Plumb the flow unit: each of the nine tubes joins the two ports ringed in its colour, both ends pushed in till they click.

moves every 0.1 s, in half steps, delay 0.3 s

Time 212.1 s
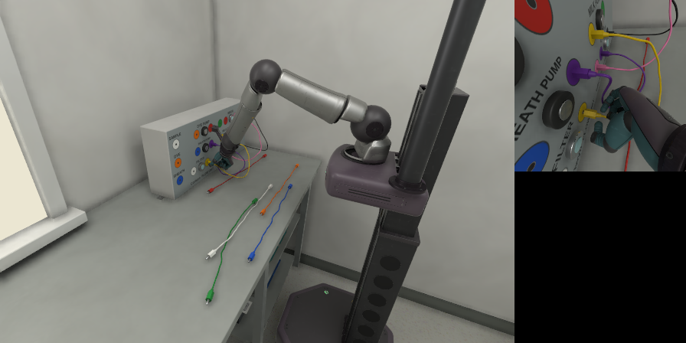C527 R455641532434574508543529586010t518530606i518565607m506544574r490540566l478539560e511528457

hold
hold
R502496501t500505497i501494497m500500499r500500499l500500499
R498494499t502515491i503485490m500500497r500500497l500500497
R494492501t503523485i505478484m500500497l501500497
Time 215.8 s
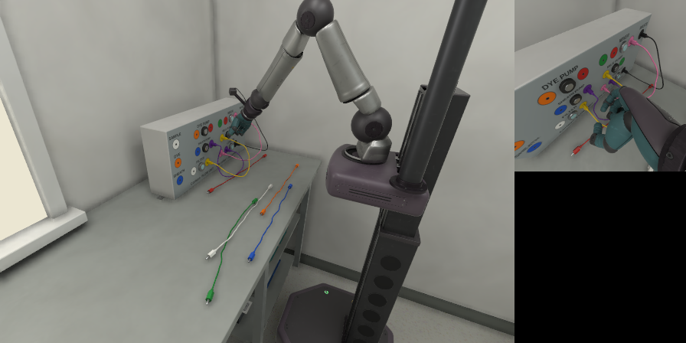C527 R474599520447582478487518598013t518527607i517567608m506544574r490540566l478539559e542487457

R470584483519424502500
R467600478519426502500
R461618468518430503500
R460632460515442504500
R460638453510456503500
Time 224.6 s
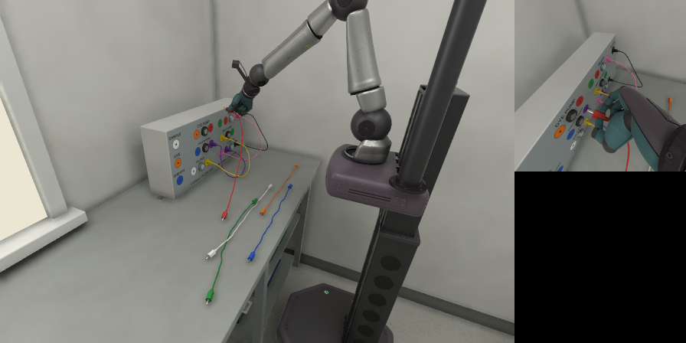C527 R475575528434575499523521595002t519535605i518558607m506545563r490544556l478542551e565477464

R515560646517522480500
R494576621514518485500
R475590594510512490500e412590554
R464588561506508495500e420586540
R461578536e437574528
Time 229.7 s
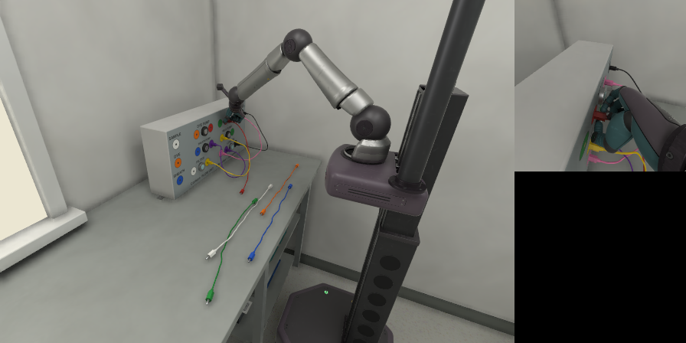C527 R468598575451584524545500589012t517528608i517566608m507544570r490541563l479539558e537505489

R572484401499422494500
R557510400499418494500
R545538406499416494500
R534556411499418494500
R524572418501418496500
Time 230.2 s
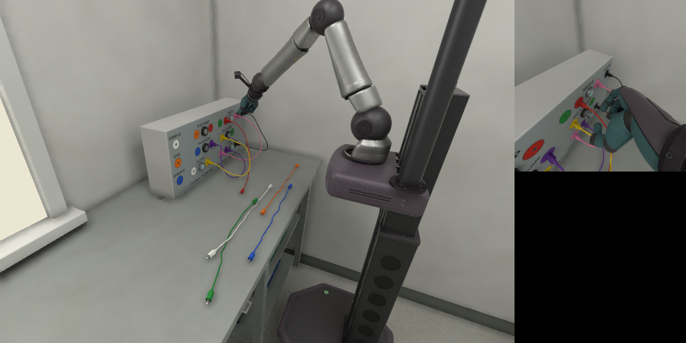C527 R484584559448585507511499599014t518527607i517567608m507544575r490541566l479539559e557485478

R518582423501418496500
R513592422502418497500
R510596423502418497500
R509598422502418497500
R509600422502418497500
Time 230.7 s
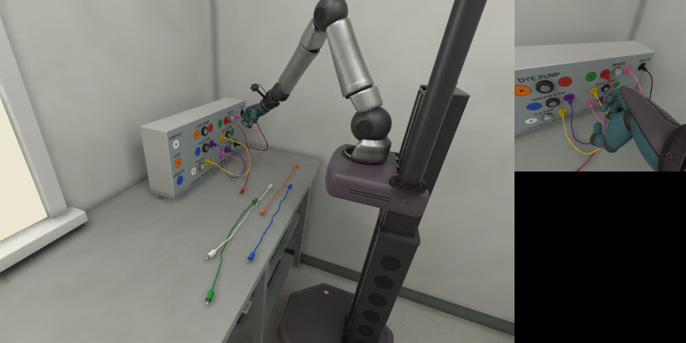C527 R491595539457587477453500588013t518527607i517567608m507544575r490541566l479539559e556485478

R507612418504422498500
R503628412504430498500e442588554
R499638412503446500500e438596549
R494638418503462500500
R493616432
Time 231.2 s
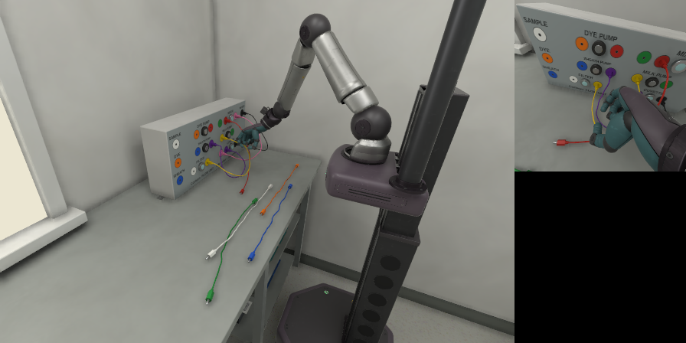C527 R493617522479589460412500547013t518527607i517567608m507544575r490541566l479539559e548497491

R494588451502490501500
R498552473500498500500
R501524488
hold
hold
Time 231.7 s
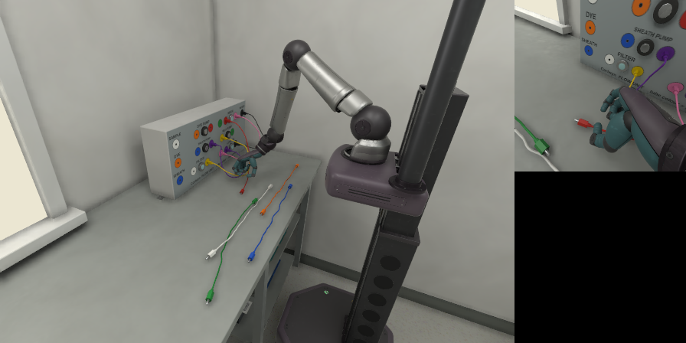C527 R493643506491590457402500521013t518527607i517567608m507544575r490541566l479539559e538515499

hold
R500514493
R499530484
R498546476
R498550473
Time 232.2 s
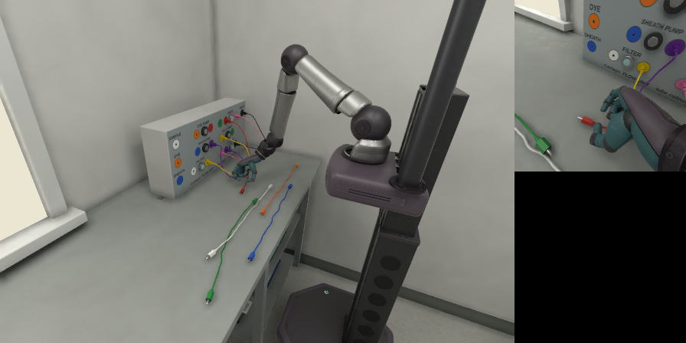C527 R493646505491590457402500521013t518527607i517567608m507544575r490541566l479539559e537518500

R498548476
R498540479
R500526487
hold
Rt499500500
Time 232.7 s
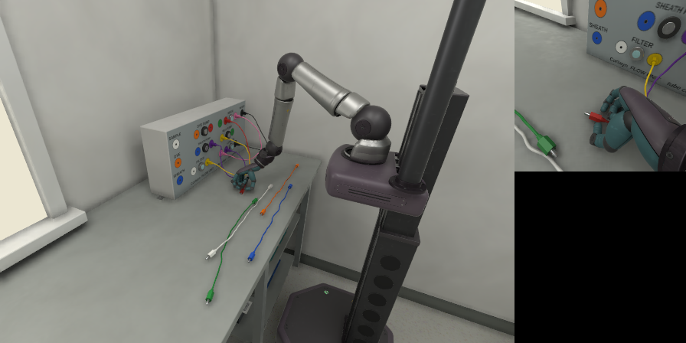C527 R492656500491590457402500521013t518527607i517567608m507544575r490541566l479539559e534524502

hold
hold
hold
Rt499505501i500496501
hold
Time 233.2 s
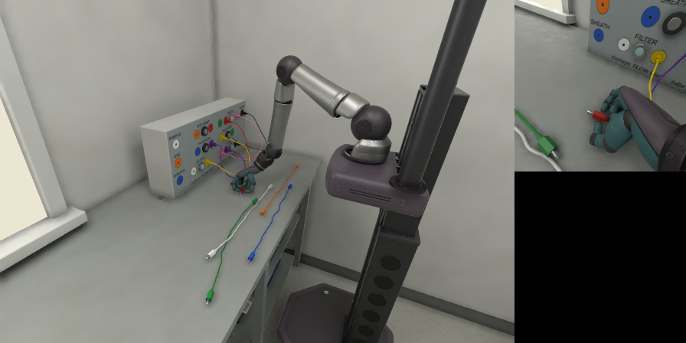C527 R491657500491590457402500521013t518527606i517566607m507544575r490541566l479539559e533527502

Ri500495500
Ri500495500
Rt499502500i500495500
Rt499499500i500500501
Rt500509495i502491495m500500498r500500499l500500499
Rt502520489i504482488m500500497r500500497l500500497
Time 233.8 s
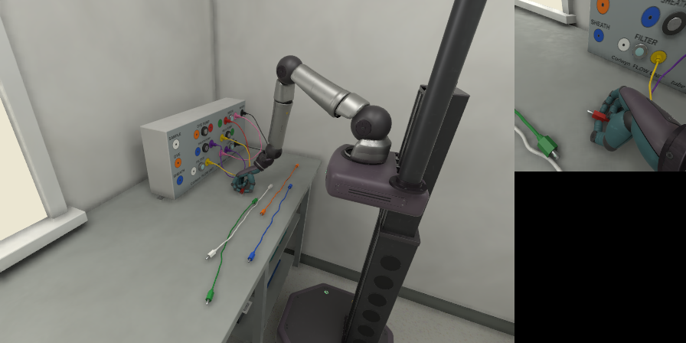C527 R491657499491590457402500521007t518531606i518562608m507544575r490541566l479539559e533527502

Rt503527483i506476482m500500497
Ri505478484m500500497r500500497
Rt503527483i505476484m500500497r500500497l501501498
Rt503526484m500500497l501501498
Rm500500497r500500497l501501498
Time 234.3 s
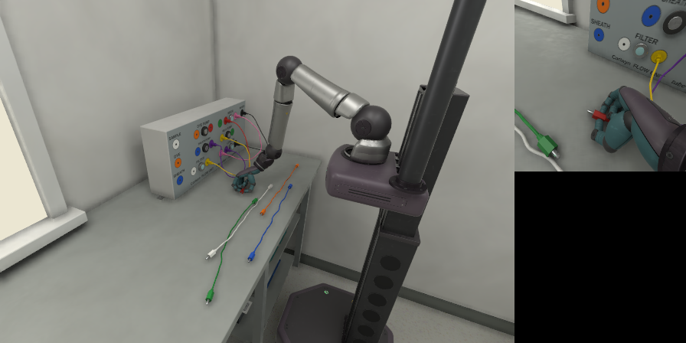C527 R492658499491590457402500521002t519534604i519558605m507544572r490541563l479539557e533527502

Rt503525483m500500497l500500498
Ri506475482m500500497r500500497l500500498
hold
Rm500500497r499501498l500501498
hold
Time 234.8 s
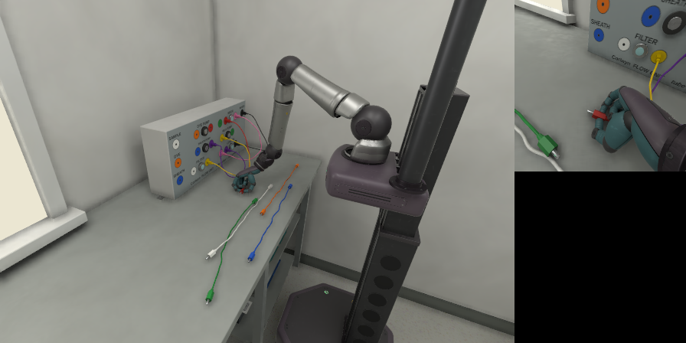C527 R492658499491590457402500521001t519535605i519558606m507544567r490541560l479540554e533527503

hold
Ri506475482m500501499r500501499l500501499
hold
R502494501
R497470508
R493436520500502500500i506475483r500501499
R487396530497506500500t502521486i505478486m500501499l500500499e523420470
R486368539490516500500t502517489i504482489m500501498r500501498l500501498e533404462
